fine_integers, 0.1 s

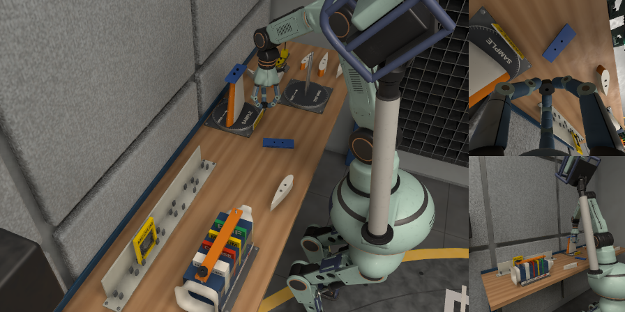R 371 -151 182, -4 9 -100, -46 88 10, 21, tips 0 -18 145, 16 9 145, -16 9 146. Base. Camera -34 1083 1148, 28 -67 -69, -92 -39 0
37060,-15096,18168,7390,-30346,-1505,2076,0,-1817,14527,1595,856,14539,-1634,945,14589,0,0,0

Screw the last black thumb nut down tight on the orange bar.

36106,-9804,19417,9873,-29544,-1525,610,0,-218,13696,-600,-270,13187,633,-355,13156,-2,8,0
